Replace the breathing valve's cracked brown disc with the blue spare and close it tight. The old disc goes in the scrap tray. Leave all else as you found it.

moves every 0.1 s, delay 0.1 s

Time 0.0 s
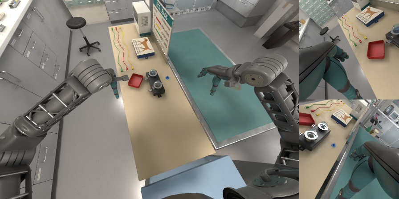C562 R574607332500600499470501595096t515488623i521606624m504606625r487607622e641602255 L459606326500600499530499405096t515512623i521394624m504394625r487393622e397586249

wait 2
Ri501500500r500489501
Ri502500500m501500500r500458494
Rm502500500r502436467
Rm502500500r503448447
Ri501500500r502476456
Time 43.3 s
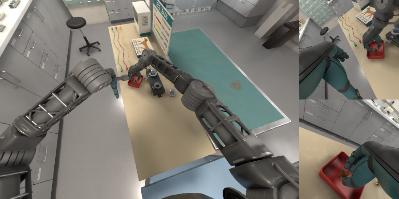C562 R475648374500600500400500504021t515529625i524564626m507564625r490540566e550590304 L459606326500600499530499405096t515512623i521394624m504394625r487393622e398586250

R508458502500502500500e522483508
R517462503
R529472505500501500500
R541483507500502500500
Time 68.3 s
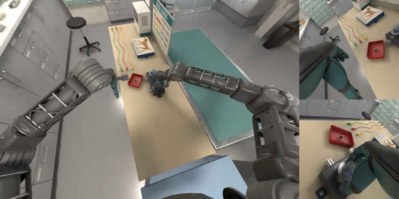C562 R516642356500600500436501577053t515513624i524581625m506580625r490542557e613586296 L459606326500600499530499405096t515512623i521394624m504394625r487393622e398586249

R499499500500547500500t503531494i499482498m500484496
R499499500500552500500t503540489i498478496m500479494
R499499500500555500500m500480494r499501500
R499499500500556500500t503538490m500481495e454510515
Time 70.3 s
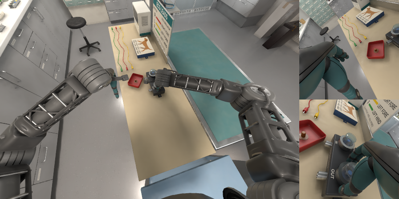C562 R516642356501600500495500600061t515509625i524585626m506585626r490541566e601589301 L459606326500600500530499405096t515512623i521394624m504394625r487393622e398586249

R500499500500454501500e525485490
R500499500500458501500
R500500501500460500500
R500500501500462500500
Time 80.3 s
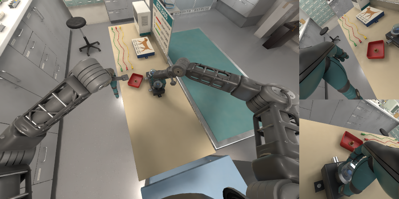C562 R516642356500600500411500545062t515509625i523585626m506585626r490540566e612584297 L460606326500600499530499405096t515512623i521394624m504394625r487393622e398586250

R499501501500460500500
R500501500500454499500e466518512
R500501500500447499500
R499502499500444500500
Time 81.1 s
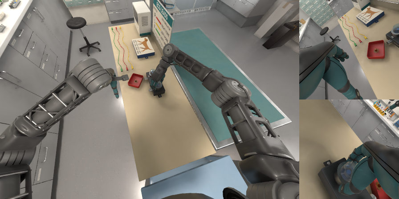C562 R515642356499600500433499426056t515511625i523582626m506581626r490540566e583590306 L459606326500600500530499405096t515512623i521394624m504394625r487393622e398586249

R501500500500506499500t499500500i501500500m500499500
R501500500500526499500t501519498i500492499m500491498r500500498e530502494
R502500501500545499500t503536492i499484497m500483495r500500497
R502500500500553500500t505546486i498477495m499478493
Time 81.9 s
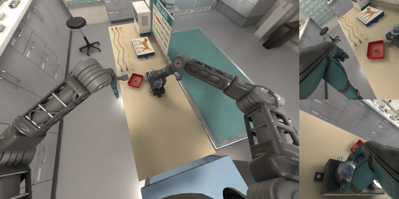C562 R516642356501600500401501516050t513514624i524580625m505579625r490540561e607589298 L459606326501600500530499405096t515512623i521394624m504394625r487393622e398586249

R500499499500539501500t504519497i498489499m501489498
R500499499500538501500t503513498i499492499m501492498r500501497
R499499499500540500500t502508499i499493499m500494499
R499499499500542500500t502507499i499494499r500501498
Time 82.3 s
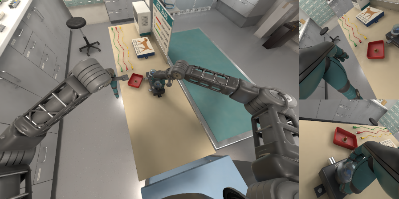C562 R516642356500600499427501568052t515513624i524581626m506580626r490541558e613587296 L460606326500600499530499405096t515512623i521394624m504394625r487393622e398586249

R499499499501544501500t502512499i499491499m500491498r500501499
R499499499501549500500t503522497i498486498m500487497
R499499499500554500500t504534492i498480497m500481495
R498499499500556500500t504538490i498478496m500480494r500501500
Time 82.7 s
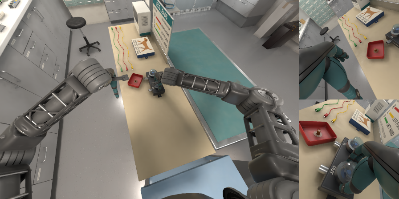C562 R516642356500600499487501599052t515513624i524580625m506579625r490542557e607590298 L460606326500600499530499405096t515512623i521394624m504394625r487393622e397586250

R498499500500556500500t503536490i498480496e452510515
R498499500500556500500t503534492i498482497m500483495r500501499
R499500500500555499500t503527495i498486498m500487497e449507509
R499499500500538499500t502512499i499494500m500494499
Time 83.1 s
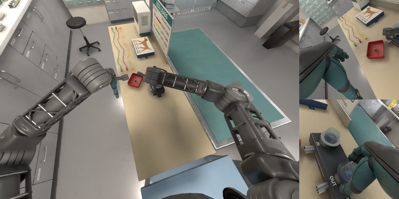C562 R516642356499600499556501583051t514513624i524579625m506578625r490543556e588595303 L460606326500600499530499405096t515512623i521394624m504394625r487393622e398586250

R499499500500516499500t501500500i500501500m500501500r500499501
Rt501497500i500503500m500502500
Rt501496500i500505500m500504500
Rt501496500i500505500m500506500r500499503
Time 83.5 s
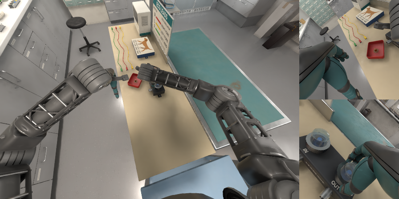C562 R516642356500600500581500559056t514510624i525582626m506581626r490542557e579597304 L460606326500600499530499405096t515512623i521394624m504394625r487393622e398586250

Rt501498500i499503500r500499505
R500500500500499500500m500502500r500499505
R500500500501481500500t500501500r500499506e517493500
R500500500501459500500
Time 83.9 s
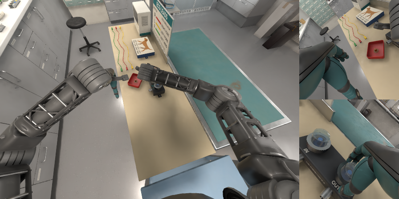C562 R516642356500600500578500562063t515508624i524585626m506585626r490541562e579597304 L459606326500600499530499405096t515512623i521394624m504394625r487393622e398586249

R502500500500447500500r500500503
R501500500500444500500e549488489
R500499500500444500500i500499500r500500501
R500498500500444500500
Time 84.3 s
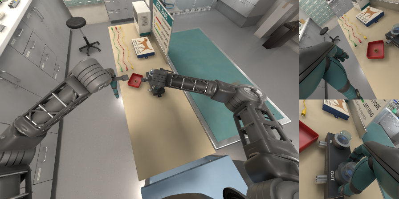C562 R516642356501600500512500599062t515508624i524585626m506585626r490541565e597592302 L460606326501600499530499405096t515512623i521394624m504394625r487393622e397586250

R500499499500448501500e534488486
R500500500500453501500e523485491
R500500501500457501500
R501499501500460501500
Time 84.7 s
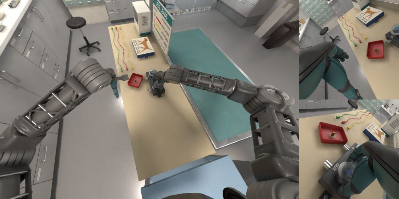C562 R516642355501600499442501581061t515508624i524585626m506585626r490540566e611587297 L460606326501600500530499405096t515512623i521394624m504394625r487393622e397586250

R501499501500462501500
R500499501501462501500
R500500501500462501500
R500501500500462500500
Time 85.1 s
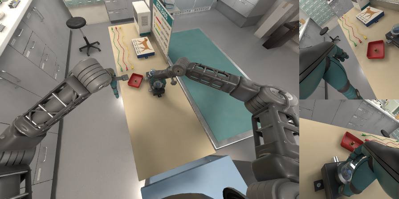C562 R516642356500600500407500536061t515508624i524585626m506585626r490540566e612586296 L460606326500600499530499405096t515512623i521394624m504394625r487393622e397586250

R500501500500459500500
R499500500500453499500
R499500500500449499500
R499501500500446500500
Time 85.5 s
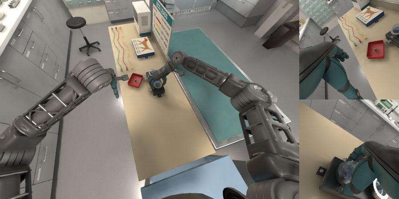C562 R516642356500600500404500472061t515508624i524585626m506585626r490540566e602589301 L460606326500600499530499405096t515512623i521394624m504394625r487393622e398586250

R500501500500451500500t500508500i500492500m500492500
R499500500500471499500t500506500i500497500m500497499
R500500500t500501500i500499500m500498500
Rt500506499i500497499m500497499
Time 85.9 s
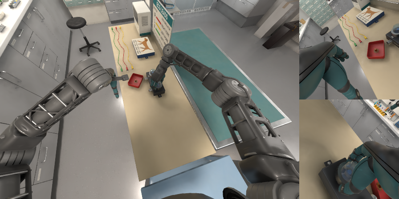C562 R515642356499600500433499426055t516511625i524581626m506581625r490540566e583589306 L459606326500600500530499405096t515512623i521394624m504394625r487393622e398586249

Rt501524496i499487498m500487497r500500498
Rt503540489i498479496m500479494r500500497
Rt503545486i498477495m500477493
Rt503546485i498476495m499476493r500500497
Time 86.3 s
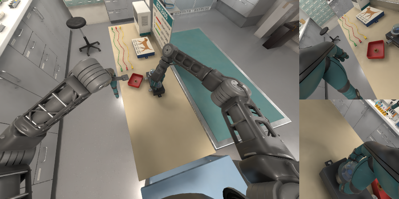C562 R516642356500600500433500426051t516513624i524579625m506580625r490540564e582589306 L460606326500600499530499405096t515512623i521394624m504394625r487393622e398586250

Rr500500497
R500499500500507500500
R500500501500527500500r500500497e531501493
R501500501501544500500t504543486i498478495m500478493
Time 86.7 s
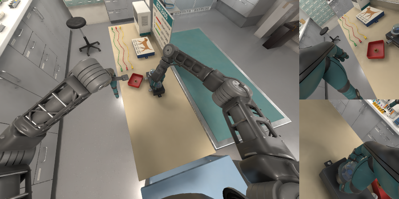C562 R516642356500600500430500428051t515513624i524579625m505579625r490540561e584589306 L459606326500600499530499405096t515512623i521394624m504394625r487393622e398586250

R501499501501551501500t503540488i497479496m500479494r500501497
R501499501500551501500t503537490i497480497m501480495
R501499501500547501500t503536491i498481497m501481495r500501498e537492485
R501498501500543501500t502534491i498482497m500482495r500501498
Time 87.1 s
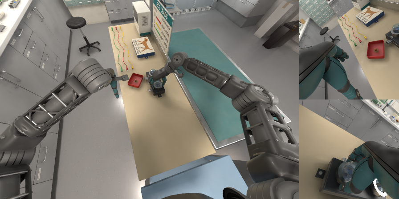C562 R516642356501600500400501499051t515514624i524579625m506580625r490541557e604590300 L459606326501600499530499405096t515512623i521394624m504394625r487393622e398586250

R501498501500540501500t502534492
R501498500501538501500t502533492r499501499
R501498501501538500500t503534492
R501498501500539500500t503534491r500501500
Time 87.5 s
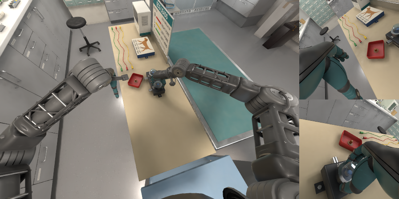C562 R516642355500600500416500555051t515514624i524579625m505580625r490542556e613586296 L459606326500600499530499405096t515512623i521394624m504394625r487393622e398586250

R501498500500540500500t503537490i498480496m500480494
R501498500500537500500t503539489i498479496m500479494
R501498500500528500500t504541487i498477495m500477493
R501498500501520500500
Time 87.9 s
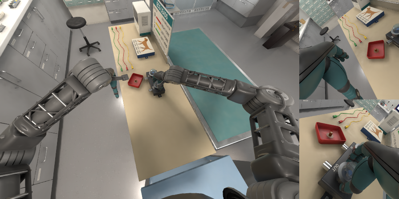C562 R516642356499600499457500590051t515514624i524579625m505580625r490543556e611587297 L459606326500600499530499405096t515512623i521394624m504394625r487393622e398586250

R500498500501516499500t504540488m500478493
R500498500500515499500i497478495
R501498500499515500500t504538489i497479496m500479494
R501498500500516500500t505537490i497480496
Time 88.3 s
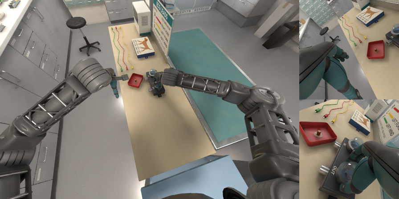C562 R516642356500600500478500597051t514514624i525579625m506580625r490543556e607589298 L459606326500600499530499405096t515512623i521394624m504394625r487393622e398586250

R501498500500516499500t505535490m500480494
R501498500500515499500t505534491i497481496
R501498500500511499500t506534492m500481495
R501498500500507499500t507533492
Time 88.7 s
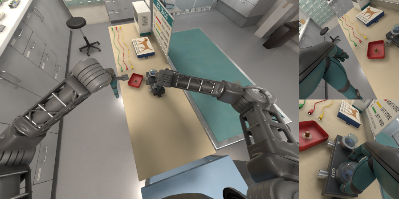C562 R516642356499600500499500600051t513514624i525579625m506580626r490543556e603591300 L459606326500600499530499405096t515512623i521394624m504394625r487393622e398586250

R501498500500506500500
R501498500500506500500t508533492i496482497
R501498500499506499500
R501498500499506499500t509533492
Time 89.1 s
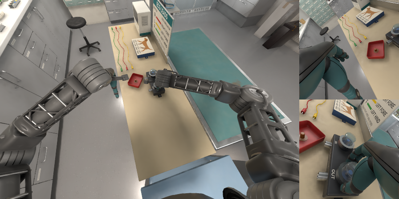C562 R515642356499600501509500600051t513514624i525579625m507580626r490543556e601591301 L459606326500600499530499405096t515512623i521394624m504394625r487393622e398586250

R501498500500506499500
R501498500500506500500t508534491i497481496
R501498500500506500500
R500500500500500500500t508535491m499480494
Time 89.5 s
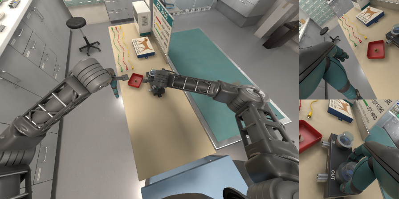C562 R516642356499600500516500599051t513514624i524579626m507580626r490543556e599592301 L459606326500600499530499405096t515512623i521394624m504394625r487393622e398586250

hold
Rt510536490
hold
hold
Rt509534492m499481495
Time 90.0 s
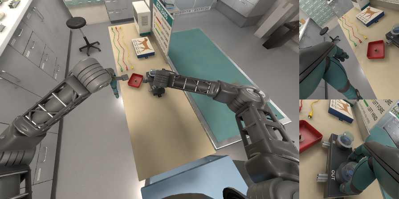C562 R515642356500600500514500599051t514514624i524579625m506580626r490543556e599592301 L459606326500600499530499405096t515512623i521394624m504394625r487393622e398586250

Rt504517498i498491499m500491498
Rt500499500i500501500m500501500
Rt500498500i500503500m500502500
Rt501496500i500504500m500504500
Rt501489499i500511500m500511500r500499503
R500498500t501487500i499513500m500514500r500499505
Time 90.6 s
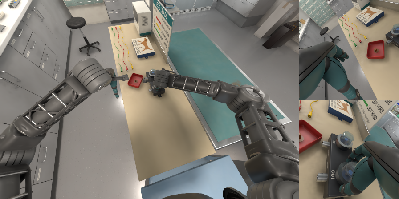C562 R516642356500600500515500599058t514510624i524583625m506584626r490543556e599592301 L460606326500600499530499405096t515512623i521394624m504394625r487393622e398586250

R500491500t501492500i499508500m500507500r500499505
R500482500t501498500r500499506
R501470499t500502500i500499500r500499505
R502461498t500502500r500499504
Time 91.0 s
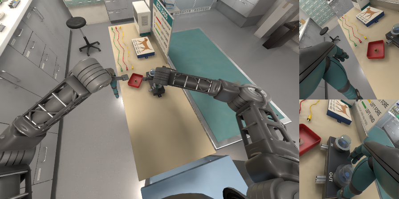C562 R516637356500600500515500599078t515500624i523593626m506593626r490541563e599591301 L459606326500600499530499405096t515512623i521394624m504394625r487393622e398586250

R503461494500497499500m500499500e505483502
R505466489500493499500r500499501e511483499
R507472483500488500500
R509476479499484500500
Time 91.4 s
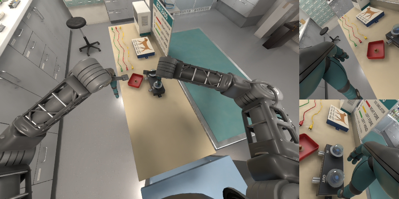C562 R517621352500600501508499600076t515501624i524592626m506592626r490540566e602584302 L459606326500600500530499405096t515512623i521394624m504394625r487393622e398586249

R510478476499482500500
R510479476500483500500
R509483480500486500500
R506487486500489500500
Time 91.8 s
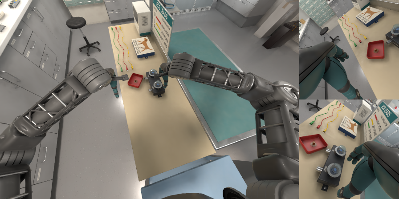C562 R521613343500600501486499599076t515502624i524592626m506592626r490540566e613581297 L460606326501600500530499405096t515512623i521394624m504394625r487393622e398586250

R503493492
R501497498499498500500
R500500500
hold
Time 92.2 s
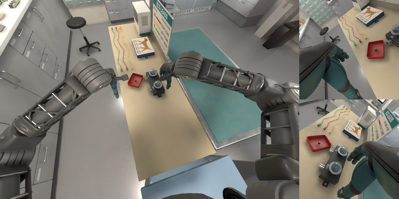C562 R523609339500600500476500597076t515502624i524592626m506592626r490540566e617579295 L460606326500600499530499405096t515512623i521394624m504394625r487393622e398586250

hold
hold
hold
hold
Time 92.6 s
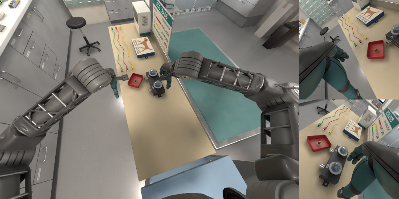C562 R523609339500600500475500597076t515502624i524592626m506592626r490540566e617579295 L459606326500600499530499405096t515512623i521394624m504394625r487393622e398586250

hold
hold
hold
hold
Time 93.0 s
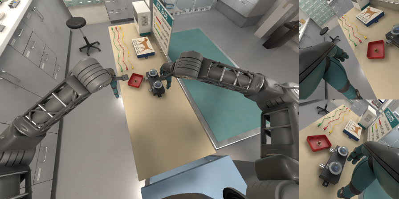C562 R523609339500600500476500597076t515502624i524592626m506592626r490540566e617579295 L460606326500600499530499405096t515512623i521394624m504394625r487393622e398586250

done
